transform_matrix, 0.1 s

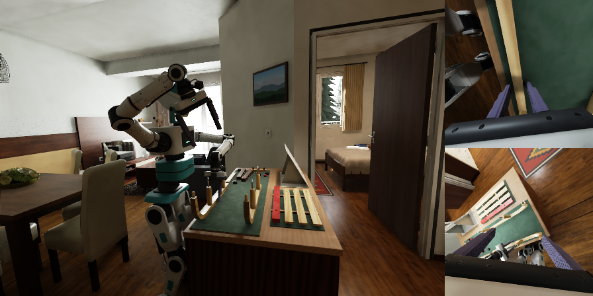R 408 -435 445, 26 32 -91, -60 -69 -42, 128. L 331 -108 31, -1 -28 -96, 100 -4 0, 43. Base. Camera 666 -1231 504, -23 96 -14, 97 23 -5
right matrix: 0.759 -0.596 0.263 0.408 -0.651 -0.687 0.322 -0.435 -0.011 -0.416 -0.910 0.445; gripper: 0.128
left matrix: 0.035 0.999 -0.013 0.331 0.961 -0.037 -0.275 -0.108 -0.276 -0.002 -0.961 0.031; gripper: 0.043
base: 0.000 0.000 0.000

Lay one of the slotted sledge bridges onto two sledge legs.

right matrix: 0.759 -0.596 0.263 0.408 -0.651 -0.687 0.322 -0.435 -0.011 -0.416 -0.909 0.445
left matrix: 0.035 0.999 -0.011 0.331 0.960 -0.037 -0.276 -0.108 -0.277 -0.001 -0.961 0.031; gripper: 0.003
